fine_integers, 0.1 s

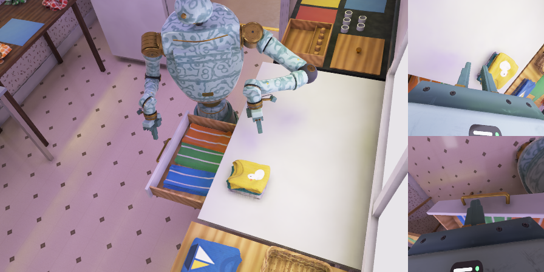R 317 -293 813, 33 1 -94, -87 39 -31, 0. L 428 246 963, 34 13 -93, 94 -1 34, 24. Base. Camera 1467 139 2279, -61 -9 -79, 0 99 -11
31717,-29330,81297,-15758,23637,-2604,0,42848,24596,96252,20622,20987,5049,2427,0,0,0

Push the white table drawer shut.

31242,-29766,81263,-15560,23787,-2639,0,42862,24592,96249,20624,20991,5052,2427,1,-1,142
